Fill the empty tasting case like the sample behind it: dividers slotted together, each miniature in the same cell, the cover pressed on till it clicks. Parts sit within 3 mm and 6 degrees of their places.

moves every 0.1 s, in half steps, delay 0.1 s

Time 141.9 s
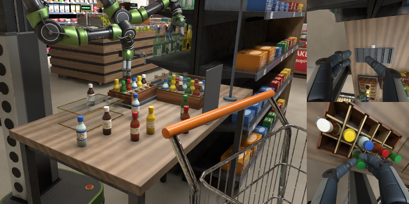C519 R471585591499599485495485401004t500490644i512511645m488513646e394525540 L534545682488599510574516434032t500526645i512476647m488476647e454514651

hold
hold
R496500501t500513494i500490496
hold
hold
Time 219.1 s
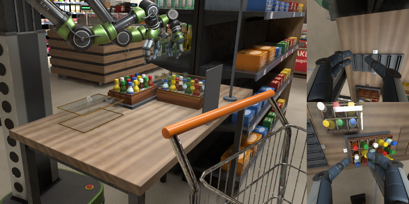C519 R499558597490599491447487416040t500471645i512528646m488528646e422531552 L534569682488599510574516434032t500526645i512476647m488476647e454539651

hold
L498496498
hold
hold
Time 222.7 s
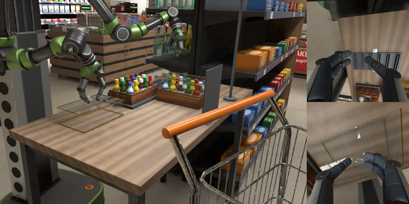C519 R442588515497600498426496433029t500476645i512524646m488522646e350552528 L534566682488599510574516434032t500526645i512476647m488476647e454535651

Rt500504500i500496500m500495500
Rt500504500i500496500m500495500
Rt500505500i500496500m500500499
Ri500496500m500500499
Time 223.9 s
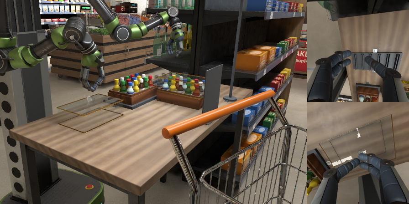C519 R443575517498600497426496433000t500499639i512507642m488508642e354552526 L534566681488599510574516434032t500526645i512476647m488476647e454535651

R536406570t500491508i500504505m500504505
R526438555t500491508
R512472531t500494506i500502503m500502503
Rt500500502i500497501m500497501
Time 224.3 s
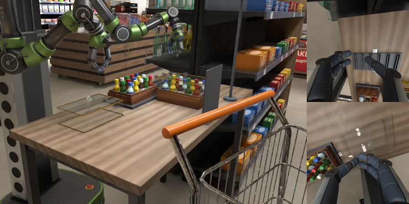C519 R449560527497600497426496433000t500494645i512510646m488510646e366553523 L534566682488599510574516434032t500526645i512476647m488476647e454535651

Ri500495500m500495500 L496496499
Rt500497500i500499500m500499500
R493504491t500487500i500510500m500510500
R487510480t500479500i500519500m500519500
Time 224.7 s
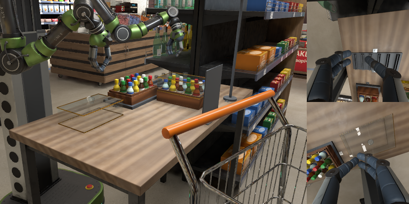C519 R449559528497600497426496433000t500492646i512507647m488507647e367553523 L534566681488599510574516434032t500526645i512476647m488476647e454535651

R479522465t500481500i500519500m500519500
R473532453
R471542452
R473552453
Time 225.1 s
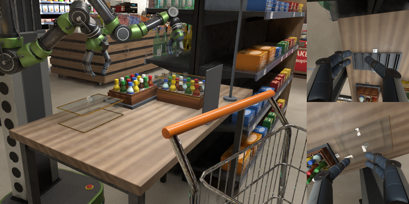C519 R446564522497600498426496433037t500472646i512526647m488527647e363553524 L534566682488599510574516434032t500526645i512476647m488476647e454535651

R479558463
R484564470
R487560480
R492552489
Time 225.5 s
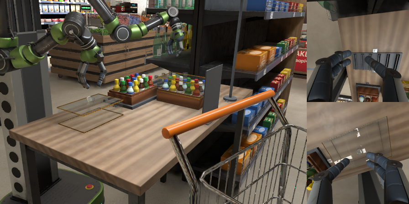C519 R443574515497600498426496433039t500471646i512528647m488528647e356553526 L534566682488599510574516434032t500526645i512476647m488476647e454535651

R495536495
hold
hold
hold
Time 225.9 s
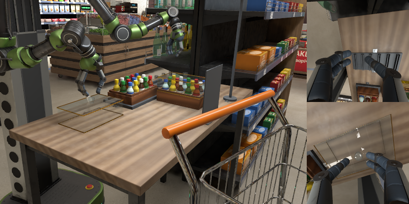C519 R442580514497600498426496433039t500471646i512528647m488528647e352552527 L534566682488599510574516434032t500526645i512476647m488476647e454535651

R496522501t500502500i500498500m500498500
R498544502t500506500i500495500m500495500
R498550500i500495500m500495500
R498536500t500506500i500495500m500495500
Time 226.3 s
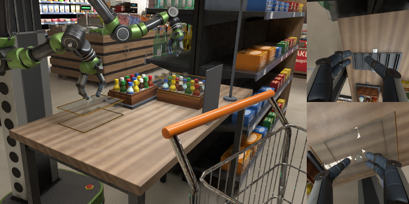C519 R442585515497600498426496433033t500475646i512525647m488525647e351552527 L534566682488599510574516434032t500526645i512476647m488476647e454535651

R498520498t500506500i500495500m500495500
Rt500506500i500495500m500495500
Rt500506500i500495500m500495500
Rt500506500i500495500m500495500
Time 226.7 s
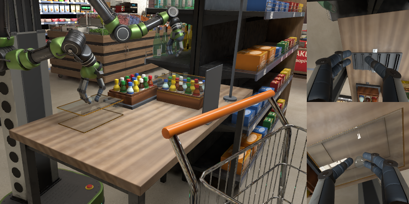C519 R442588515498600498426497433021t500481646i512519647m488520647e350552528 L534566682488599510574516434032t500526645i512476647m488476647e454535651

Rt500506500i500499500m500499500
Rt500506500
Rt500506497i500495498m500495498
R496502499t500514493i500487495m500486495
Rt500522488i500480492m500479492
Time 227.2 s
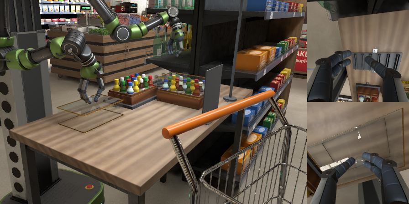C519 R442588515498600498426497433016t500485646i512519647m488519647e350552528 L534566682488599510574516434032t500526645i512476647m488476647e454535651

Rt500524487i500479491m500479491
Ri500480492
Rm500480492
R498492500t500522489
R498486500
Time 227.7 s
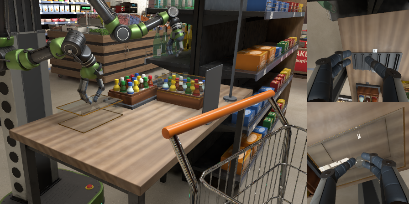C519 R442589514497600498426497433012t500487644i512516646m488517646e350552528 L534566682488599510574516434032t500526645i512476647m488476647e454535651

R498470500
R498454500
R501422504
R506396513
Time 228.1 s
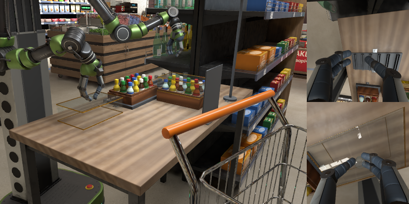C519 R442585515497600498426496433012t500487644i512516646m488516646e350552528 L534566682488599510574516434032t500526645i512476647m488476647e454535651

R517384532
R525388551
R537404574502500500500
R547422590
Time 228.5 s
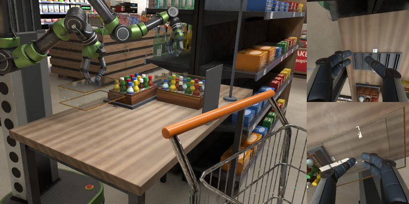C519 R445566520498600497426496433012t500487644i512516646m488516646e360553525 L534566682488599510574516434032t500526645i512476647m488476647e454535651

R553442602
R556458609
R557470613
R559480613
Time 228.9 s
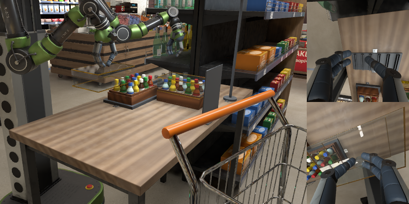C519 R454555537497600497426496433012t500487644i512516646m488516646e375552524 L534566682488599510574516434032t500526645i512476647m488476647e454535651

R559488613
R559494615
R559496615
R561496615
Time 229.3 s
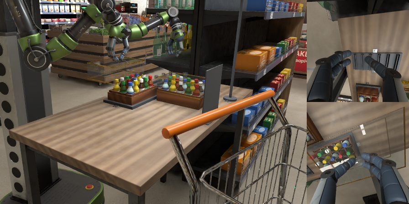C519 R465553557497600497426496433012t500487644i512516646m488516646e388549530 L534566682488599510574516434032t500526645i512476647m488476647e454535651

R559496613
R555500605
R542512579
R525522549
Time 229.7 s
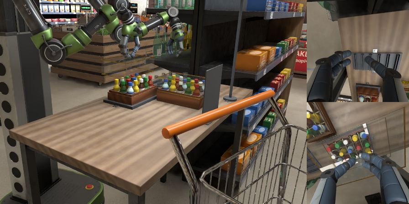C519 R476553578497600497426496433012t500487644i512516646m488516646e399545539 L534566682488599510574516434032t500526645i512476647m488476647e454535651

R511518521
R503508506
hold
hold
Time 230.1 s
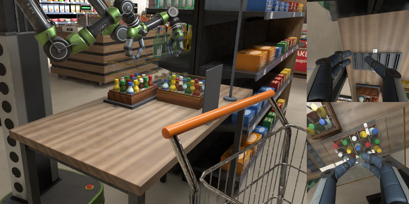C519 R480556585497600498426497433012t500487644i512516646m488516646e401543542 L534566682488599510574516434032t500526645i512476647m488476647e454535651

hold
R496514499
R496530499502500498500
R495548497
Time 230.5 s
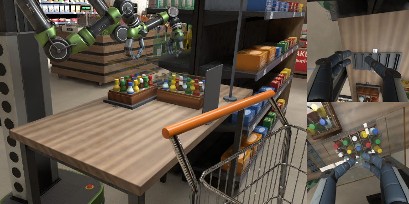C519 R480557585498600498426497433012t500487644i512516646m488516646e400543542 L534566682488599510574516434032t500526645i512476647m488476647e454535651

R495556497
R496558499500500500500
R496554501
R498538500
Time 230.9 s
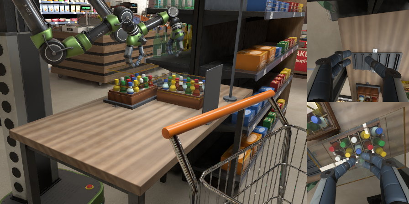C519 R480567584498600498426498433012t500487644i512516646m488516646e396546539 L534566682488599510574516434032t500526645i512476647m488476647e454535651

R498524498
R498514498
R498512498
R498510498
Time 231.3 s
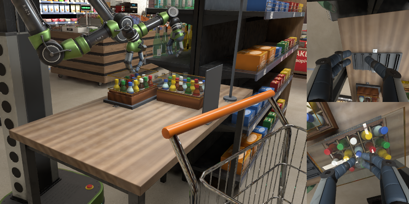C519 R480573584498600498426497433012t500487644i512516646m488516646e394546539 L534566682488599510574516434032t500526645i512476647m488476647e454535651

R498510498
hold
hold
hold
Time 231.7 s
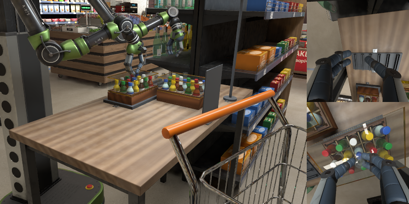C519 R480575584498600498426497433012t500487644i512516646m488516646e394547538 L534566682488599510574516434032t500526645i512476647m488476647e454535651

R496498501
R496502499
R496508499
R498512498t500521490m500479491
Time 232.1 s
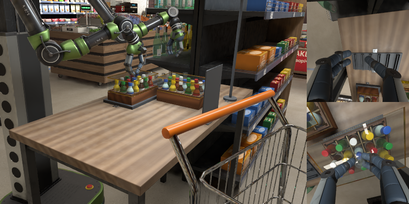C519 R480575584498600498426498433012t500487644i512516646m488516646e394547538 L534566682488599510574516434032t500526645i512476647m488476647e454535651

R498516498
R498522498
R496528499
R496534499t500522488m500481492
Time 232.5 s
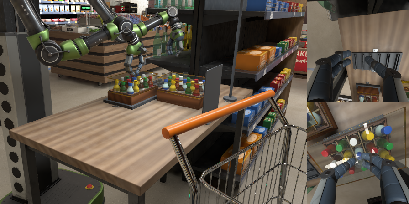C519 R480576585499600499426498433012t500487644i512516646m488516646e394547538 L534566681488599510574516434032t500526645i512476647m488476647e454535651

R495536497
R495536497
R495538497
hold
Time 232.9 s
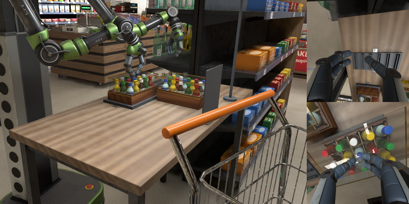C519 R480576585499600499426498433012t500487643i512517645m488517645e394547538 L534566682488599510574516434032t500526645i512476647m488476647e454534651

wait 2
R495534497t500511495i500490497m500490497
R495526497t500499500i500499500m500499500
R495518497t500498500i500501500m500501500
R495510497t500497501i500503501m500503501
R495506497t500495501i500504501m500504501
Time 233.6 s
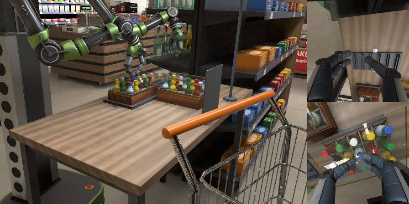C519 R480577585498600498426498433013t500487642i512518644m488518644e394547538 L534566682488599510574516434032t500526645i512476647m488476647e454535651

R493502497t500487502i500509502m500509502
R493490497t500474503i500521502m500521502
R493474497t500469502i500526501m500526501
R495452495t500472500i500518500m500518500
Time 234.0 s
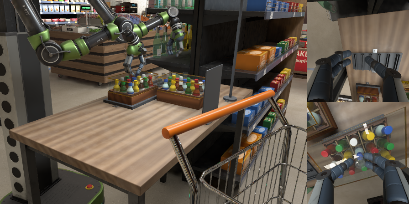C519 R480576585498600498426498433033t500476644i512526646m488527646e394547538 L534566682488599510574516434032t500526645i512476647m488476647e454535651

R493434491t500493500i500504500m500503500
R485418478t500504500i500497500m500496500
R475410463t500508501
R464412443
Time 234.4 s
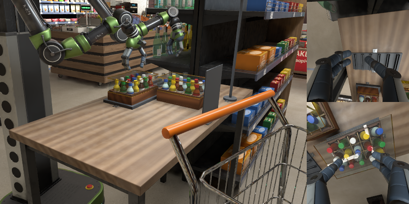C519 R479566583498600498426498433067t500456645i512541646m488541646e396546539 L534566682488599510574516434032t500526645i512476647m488476647e454535651

R453424428
R445444413
R440460407
R440474406
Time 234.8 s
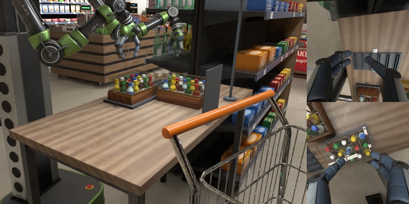C519 R472552572499600499426498433060t500461646i512539646m488538646e394547536 L534566682488599510574516434032t500526645i512476647m488476647e454535651

R441484411
R453492428
R466496448
R480498473
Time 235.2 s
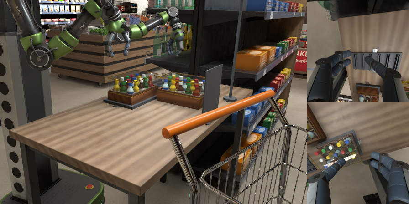C519 R462548556499600499426498433060t500461646i512539646m488538646e387550530 L534566681488599510574516434032t500526645i512476647m488476647e454535651

R490500487
hold
hold
hold
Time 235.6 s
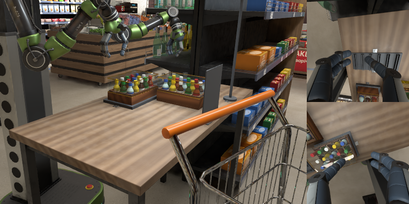C519 R460548553498600499426498433060t500461646i512539646m488538646e386550529 L534566682488599510574516434032t500526645i512476647m488476647e454535651

hold
hold
hold
hold
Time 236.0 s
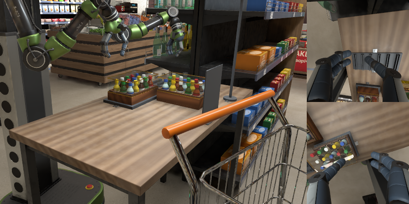C519 R460548553498600498426498433060t500461646i512539646m488538646e386550529 L534566682488599510574516434032t500526645i512476647m488476647e454535651

hold
hold
hold
hold
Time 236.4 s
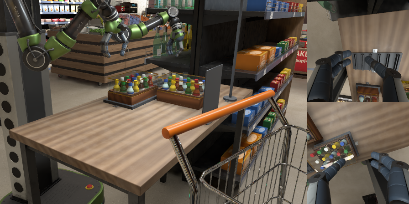C519 R460548553498600498426498433060t500461646i512539646m488538646e386550529 L534566682488599510574516434032t500526645i512476647m488476647e454535651

done
